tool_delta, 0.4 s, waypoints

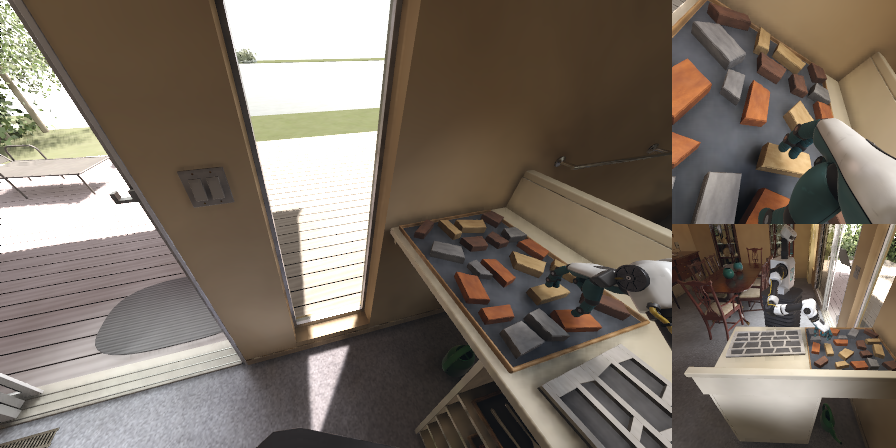R 568 494 330, 0 100 0, 9 0 100, 67, tips 15 6 124, 24 88 126, 6 88 125, -10 40 66, -22 39 60. Base. Head 9 36. Camera 1462, -1 61 79, 100 1 0

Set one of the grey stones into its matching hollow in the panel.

R500500500500500500500t500499500i500500500m500500500r500500501l500500500 B516505592
